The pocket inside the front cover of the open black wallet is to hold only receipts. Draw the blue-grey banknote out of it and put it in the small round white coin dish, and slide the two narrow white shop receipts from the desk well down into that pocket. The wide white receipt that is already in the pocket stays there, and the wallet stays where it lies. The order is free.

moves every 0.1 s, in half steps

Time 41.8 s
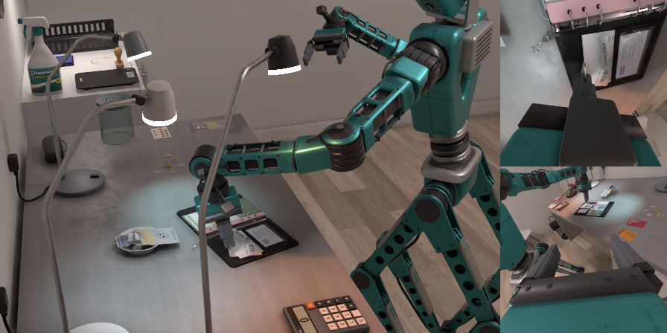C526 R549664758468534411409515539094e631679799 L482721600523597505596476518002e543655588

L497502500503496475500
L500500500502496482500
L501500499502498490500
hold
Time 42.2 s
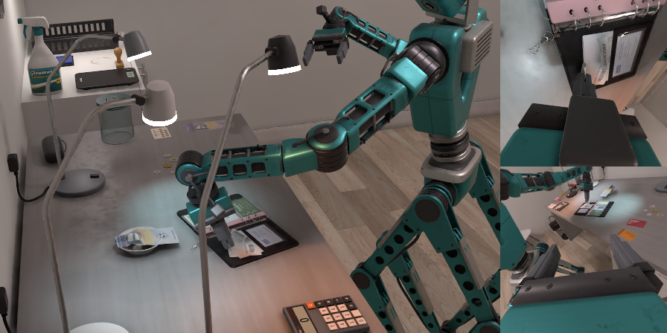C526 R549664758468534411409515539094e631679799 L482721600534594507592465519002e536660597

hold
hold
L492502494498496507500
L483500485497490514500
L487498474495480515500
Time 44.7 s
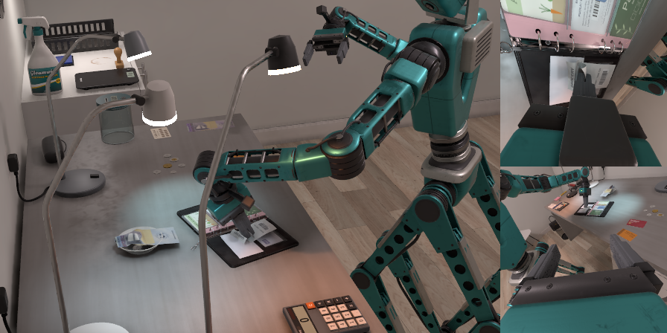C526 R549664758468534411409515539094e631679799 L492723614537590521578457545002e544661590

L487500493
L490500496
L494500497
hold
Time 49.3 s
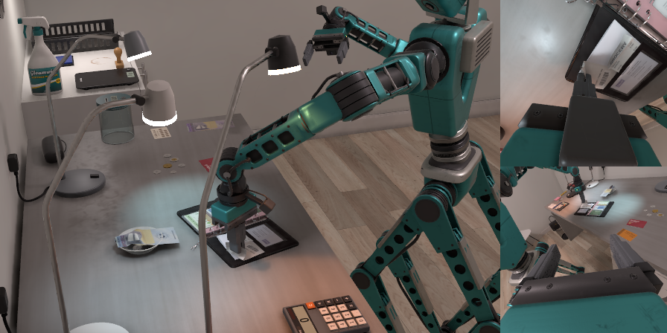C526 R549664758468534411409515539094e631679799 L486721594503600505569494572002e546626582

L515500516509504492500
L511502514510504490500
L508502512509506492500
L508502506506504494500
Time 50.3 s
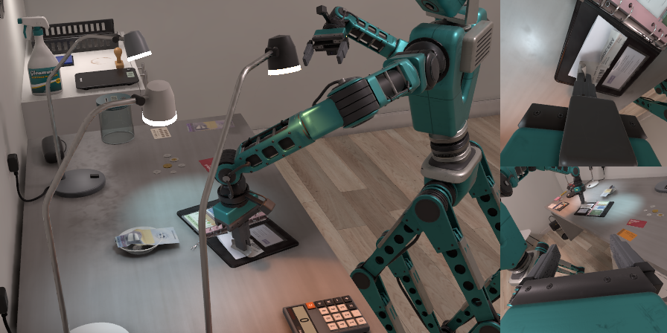C526 R549664758468534411409515539094e631679799 L490721597511599513571483569002e547629581

L500502492506498492500
L504506493509500492500
L507504502507504493500
L510504507503504494500
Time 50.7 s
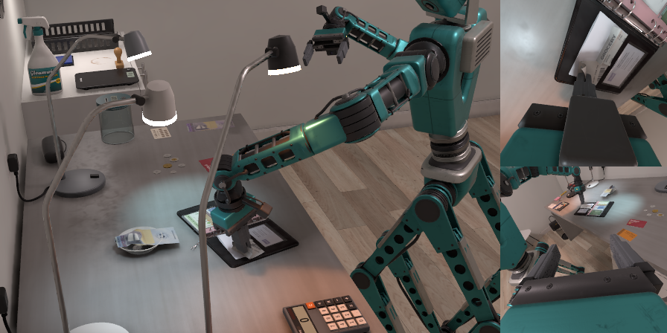C526 R549664758468534411409515539094e631679799 L490721596516597518570476567002e548638580

L510502510502504496500
L507500507
L504500504
hold
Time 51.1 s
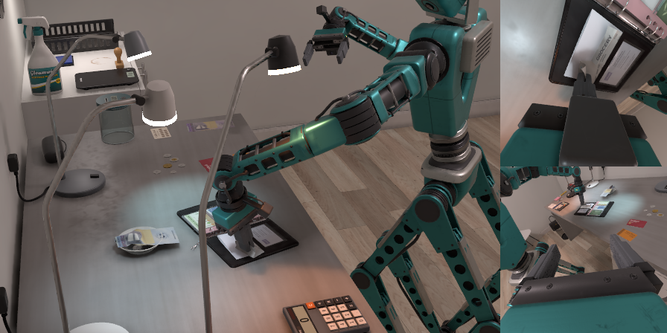C526 R549664758468534411409515539094e631679799 L492722598519596518571474565002e548638580

hold
L507502504500506500500
L512502510500510500500
L515502513501510499500
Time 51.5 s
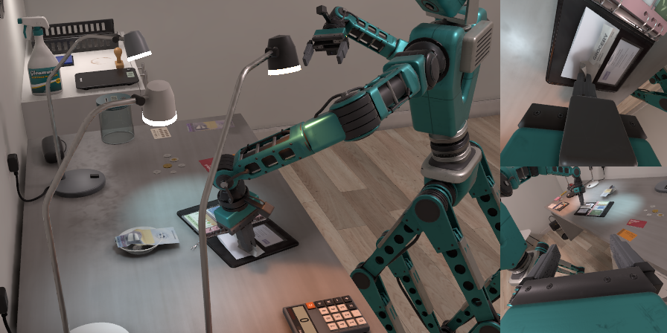C526 R549664758468534411409515539094e631679799 L494722599520596518573474563002e548635580

L517500512501510499500
L517500512500510500500
L512500510500508500500
L508500506
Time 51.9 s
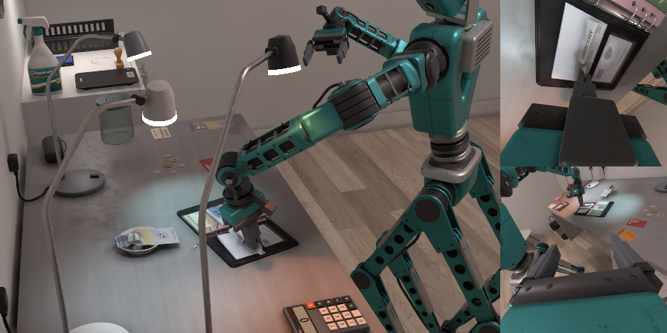C526 R549664758468534411409515539094e631679799 L497722601521596516578473557002e547630581

hold
hold
hold
L506500506500502500500
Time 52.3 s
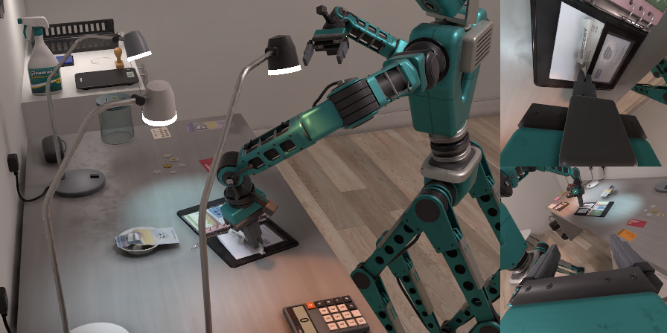C526 R549664758468534411409515539094e631679799 L497722602521596517578473557002e547629581

L511500509500504500500e493478507
L511500509500504500500e494482506
L508500506
L504500504500502500500
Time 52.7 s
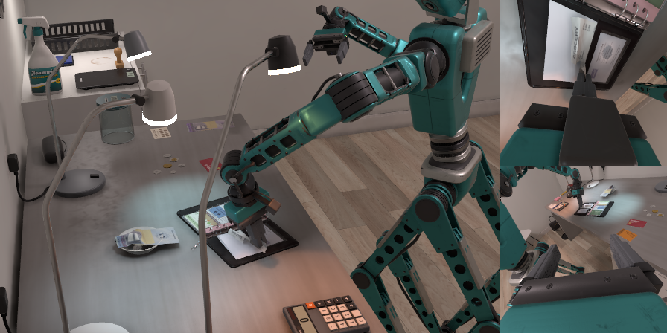C526 R549664758468534411409515539094e631679799 L499722603521596516579473555002e546626582

hold
L501500501
hold
hold
L500500500500500500536
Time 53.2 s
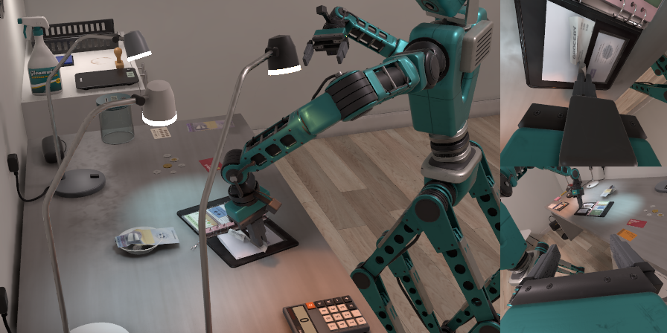C526 R549664758468534411409515539094e631679799 L500722604522596516579473555002e546626582

L500498500
L500496500
L500492500
L500486500
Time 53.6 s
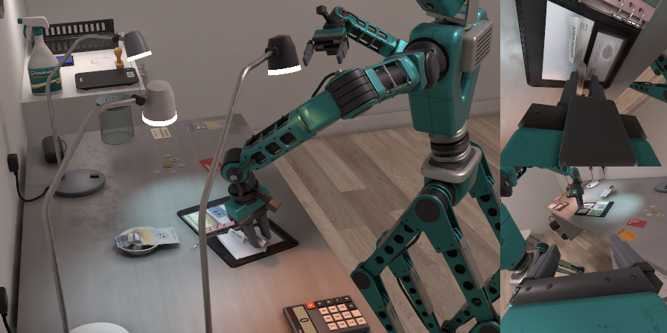C526 R549664758468534411409515539094e631679799 L500721604522596516579473555030e546624583

L499480501
L488472508496504507500
L476468515491506514500
L464476526490508515500e490482512
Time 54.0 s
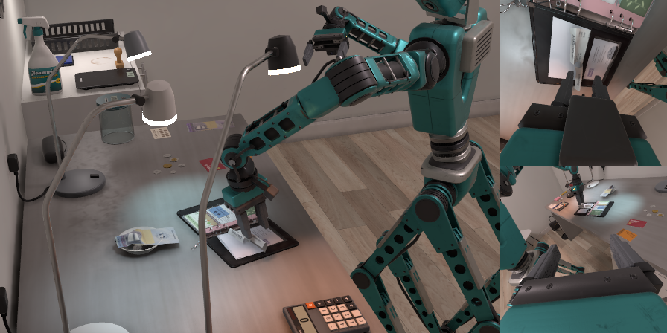C526 R549664758468534411409515539094e631679799 L496715606515598511583481553038e546618584

L455492534490508515500e484502512
L457516530490506515500
L464534526490506512500
L478544518496504507500
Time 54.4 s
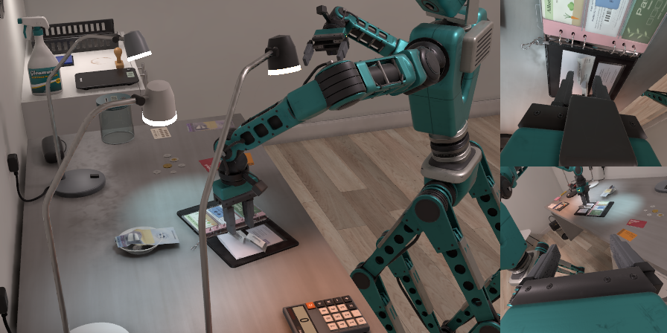C526 R549664758468534411409515539094e631679799 L488719613506600503587493550038e541622587

L491542508
L504524507
L514508512
L520502512
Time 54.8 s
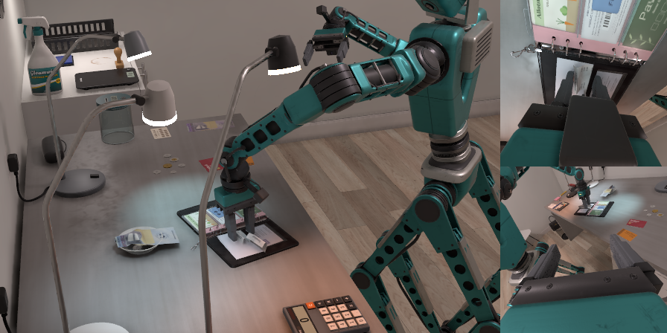C526 R549664758468534411409515539094e631679799 L489724614506600503587494550038e539624589

L521500510
L517500509
L511498506
L506492503
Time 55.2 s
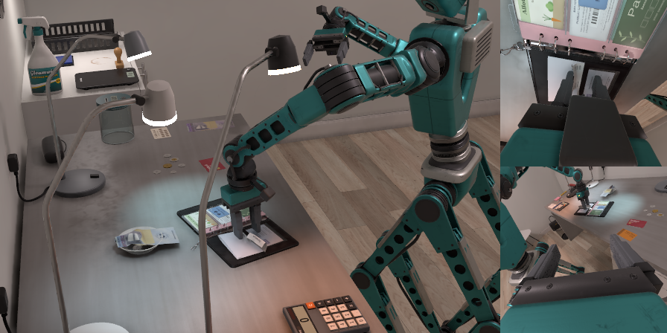C526 R549664758468534411409516539094e631679799 L492723616505600503587494550038e540623587

L503482500e501486501
L516466502e508458503
L534452507499500501500
L562460510
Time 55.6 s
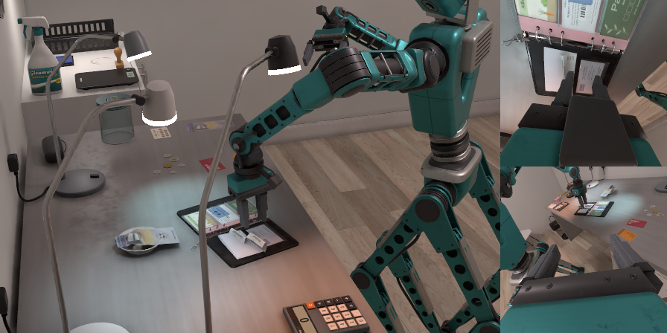C526 R549664758468534411409515538094e631679799 L498715617504600503587495549038e543615587

L589478512
L599500511e519434517
L596516508500500500500
L576530502
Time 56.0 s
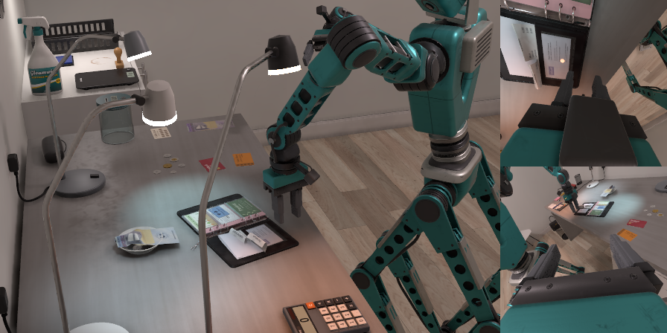C526 R549664758468534411409516538094e631679799 L518716619504600503587495550038e547601590

L552538497500500500500
L528528495
L510510499
hold
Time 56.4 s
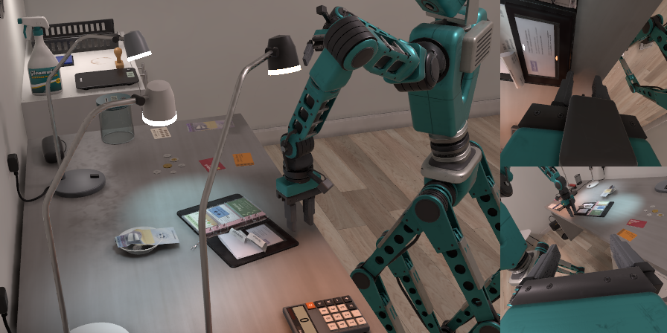C526 R549664758468534411409515539094e631679799 L524721618504600502587496550038e546601591

hold
L500510500
L499518499
L497520500
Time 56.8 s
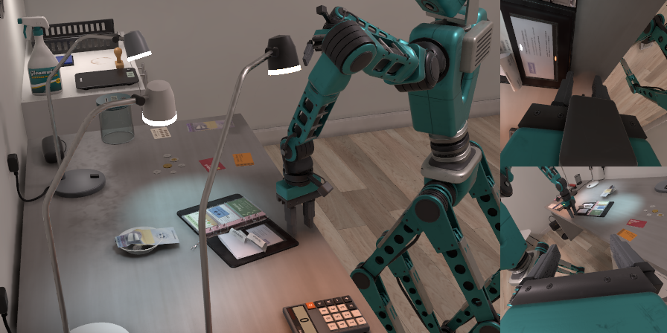C526 R549664758468534411409515539094e631679799 L524724618504600502587495550038e545603591

L496516498
L493512496
L490510493
L485510487500502500500
